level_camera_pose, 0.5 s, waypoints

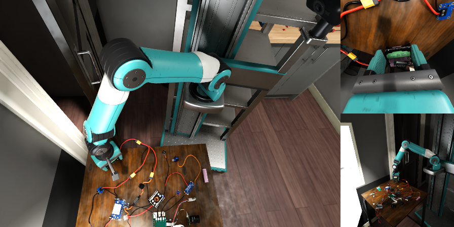R -199 740 210, 3 100 -3, -74 0 -67, 63. Camera 1462, 6 85 53, 100 -7 0
R450685302503600497426500433063

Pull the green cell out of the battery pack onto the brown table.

R450687302501600498426500433063
